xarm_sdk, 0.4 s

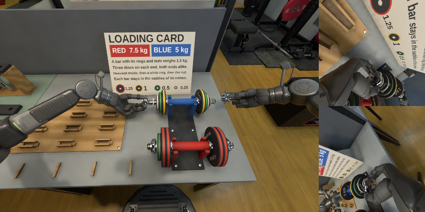R 472 -304 918, -3 100 -9, 60 -6 -80, 43, tips 16 16 124, 24 74 125, 6 76 125, -10 44 56, -22 42 51. L 479 55 886, 0 -100 0, -8 0 100, 43, tips 15 -17 124, 25 -76 126, 6 -74 125, -10 -43 56, -22 -42 51. Base. Head -2 47. Camera 115 -5 1323, 62 -2 -79, -3 -100 0
right.set_servo_cartesian([471.6, -304.3, 917.9, -96.6, -36.6, 5.6])
right.set_gripper_position(384)
right.move_thumb(15.7, 16.5, 124.3)
right.move_index(24.3, 73.9, 125.4)
right.move_middle(5.8, 75.8, 125.4)
right.move_ring(-10.1, 43.5, 55.6)
right.move_little(-22.1, 41.9, 50.5)
left.set_servo_cartesian([479.0, 55.5, 886.4, 89.9, -4.4, 0.2])
left.set_gripper_position(381)
left.move_thumb(15.1, -16.7, 124.1)
left.move_index(24.5, -75.9, 125.7)
left.move_middle(6.2, -73.6, 125.2)
left.move_ring(-10.3, -42.7, 55.6)
left.move_little(-21.9, -41.5, 50.6)
base.move(0.0, 0.0, 0.0)
head.move(-1.8, 46.9)

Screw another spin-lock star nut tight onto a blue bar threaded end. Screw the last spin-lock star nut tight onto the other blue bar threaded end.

right.set_servo_cartesian([475.8, -295.8, 886.8, -90.0, -34.7, -0.5])
right.set_gripper_position(251)
right.move_thumb(17.4, 40.3, 119.2)
right.move_index(22.8, 62.5, 123.2)
right.move_middle(6.4, 63.4, 122.2)
right.move_ring(-10.3, 43.7, 55.5)
right.move_little(-21.8, 41.9, 50.5)
left.set_servo_cartesian([479.0, 55.9, 886.8, 89.9, -4.6, 0.1])
left.set_gripper_position(252)
left.move_thumb(17.0, -39.2, 119.1)
left.move_index(22.5, -61.8, 123.3)
left.move_middle(5.5, -62.8, 122.1)
left.move_ring(-10.6, -42.2, 56.1)
left.move_little(-21.2, -40.7, 51.2)
base.move(0.1, 0.0, 0.0)
